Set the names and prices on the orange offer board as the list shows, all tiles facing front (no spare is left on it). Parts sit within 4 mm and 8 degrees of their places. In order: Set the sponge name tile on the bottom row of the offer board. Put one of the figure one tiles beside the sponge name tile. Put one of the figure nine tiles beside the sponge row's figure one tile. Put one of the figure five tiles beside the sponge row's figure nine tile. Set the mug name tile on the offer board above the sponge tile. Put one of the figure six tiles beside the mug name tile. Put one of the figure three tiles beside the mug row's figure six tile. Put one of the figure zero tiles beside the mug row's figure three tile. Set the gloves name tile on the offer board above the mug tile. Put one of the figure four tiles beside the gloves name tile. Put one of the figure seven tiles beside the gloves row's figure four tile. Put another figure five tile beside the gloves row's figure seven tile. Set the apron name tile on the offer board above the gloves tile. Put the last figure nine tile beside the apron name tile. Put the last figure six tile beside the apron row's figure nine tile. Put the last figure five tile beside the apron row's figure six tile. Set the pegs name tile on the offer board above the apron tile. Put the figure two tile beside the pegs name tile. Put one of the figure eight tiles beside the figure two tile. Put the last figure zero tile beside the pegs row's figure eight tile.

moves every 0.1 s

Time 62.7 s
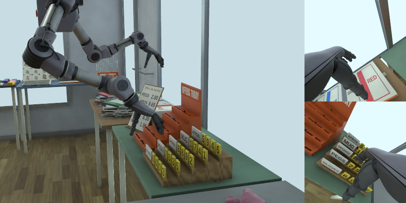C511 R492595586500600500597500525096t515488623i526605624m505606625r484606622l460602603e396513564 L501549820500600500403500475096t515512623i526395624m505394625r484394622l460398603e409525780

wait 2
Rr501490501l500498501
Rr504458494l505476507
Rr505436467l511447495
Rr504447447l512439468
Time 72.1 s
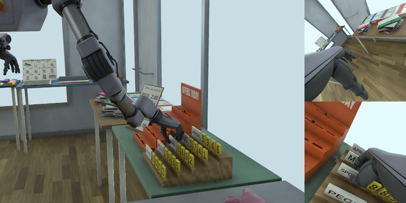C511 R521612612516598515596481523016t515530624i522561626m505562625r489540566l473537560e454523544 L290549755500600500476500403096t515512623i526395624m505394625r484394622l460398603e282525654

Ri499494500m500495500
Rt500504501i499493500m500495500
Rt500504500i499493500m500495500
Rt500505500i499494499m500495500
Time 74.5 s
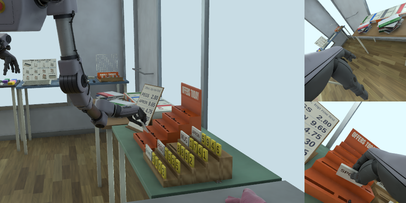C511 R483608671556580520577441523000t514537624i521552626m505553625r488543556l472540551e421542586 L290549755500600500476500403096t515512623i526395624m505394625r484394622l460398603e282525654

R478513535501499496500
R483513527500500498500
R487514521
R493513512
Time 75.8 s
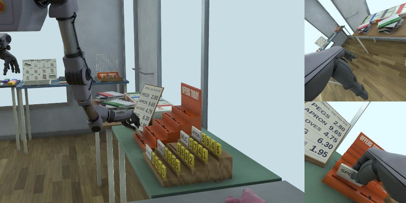C511 R476616683558579520576438522000t514537624i521552626m505553625r488543556l472540551e421538610 L290549755500600500476500403096t515512623i526395624m505394625r484394622l460398603e282525654

R495504501504497500500
R493505500503498500500
R493503501
R497502502499500504500
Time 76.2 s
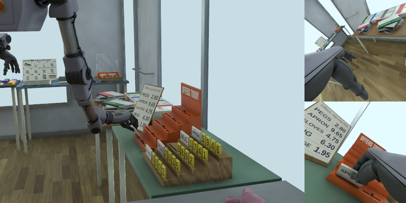C511 R473617683558578525575437522000t514537624i521552626m505553625r488543556l472540551e421537611 L290549755500600500476500403096t515512623i526395624m505394625r484394622l460398603e282525654

R501501502498501509500
R506500502497501513500t509541476i498474486m500481488
R508500502497501517500
R510500502498501518500
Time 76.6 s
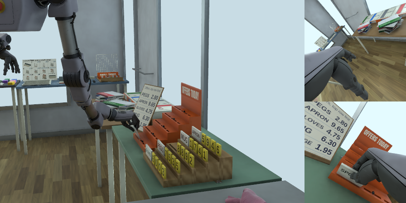C511 R475618684545586521584450523000t515537624i521552626m505553625r488543556l472540551e420539605 L290549755500600500476500403096t515512623i526395624m505394625r484394622l460398603e282525654

R509503501499501517500
R509505501499500517500
R509506501500500516500
R506505501500501510500
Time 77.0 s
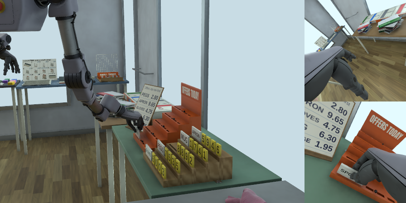C511 R478620684521596520594475523000t515537624i521552626m505553625r488543556l472540551e423540602 L291549755500600500476500403096t515512623i526395624m505394625r484394622l460398603e282525654

hold
hold
Rt506532485i498480491m500486492
R500500500t502512496i499493497m500495497
Rt500499500i500501500m500501500
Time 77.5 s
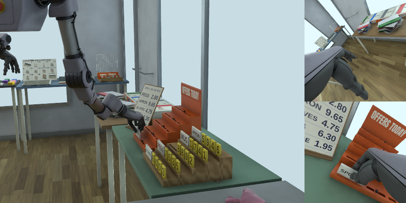C511 R479620684515597520595480523001t515537624i521553626m505553625r488543556l472540551e423540602 L290549755500600500476500403096t515512623i526395624m505394625r484394622l460398603e282525654

R500500500
hold
R500499500t500500499i500501500m500501500
Rt500498499i500503499m500503499
